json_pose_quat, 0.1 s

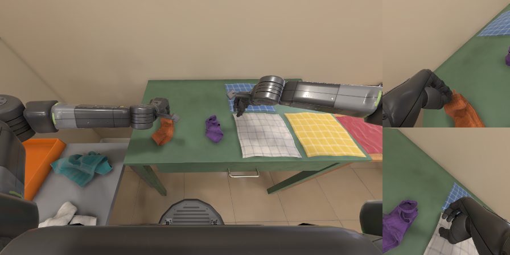R 503 -215 967, 0 0 -100, 100 1 0, 20, tips 15 29 124, 21 64 125, 4 65 125, -13 65 121, -28 67 109. L 511 117 943, 29 -4 -96, -94 14 -30, 0, tips 14 -41 125, 21 -52 126, 4 -52 126, -13 -47 121, -27 -49 109. Base. Head 0 52. Camera 76 -1 1413, 60 0 -80, 0 -100 0
{"right": {"position": [0.503, -0.215, 0.967], "rotation": [0.000, -0.703, -0.711, 0.003], "gripper": 0.020, "thumb": [0.015, 0.029, 0.124], "index": [0.021, 0.064, 0.125], "middle": [0.004, 0.065, 0.125], "ring": [-0.013, 0.065, 0.121], "little": [-0.028, 0.067, 0.109]}, "left": {"position": [0.511, 0.117, 0.943], "rotation": [0.098, -0.644, 0.750, -0.113], "gripper": 0.000, "thumb": [0.014, -0.041, 0.125], "index": [0.021, -0.052, 0.126], "middle": [0.004, -0.052, 0.126], "ring": [-0.013, -0.047, 0.121], "little": [-0.027, -0.049, 0.109]}, "base": [0.000, 0.000, 0.000], "head": [-0.001, 0.907]}

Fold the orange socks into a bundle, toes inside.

{"right": {"thumb": [0.015, 0.030, 0.124]}, "left": {"position": [0.498, 0.120, 0.945], "rotation": [0.109, -0.626, 0.761, -0.132], "thumb": [0.019, -0.073, 0.109], "index": [0.019, -0.032, 0.117], "middle": [0.005, -0.043, 0.122], "little": [-0.027, -0.050, 0.109]}}
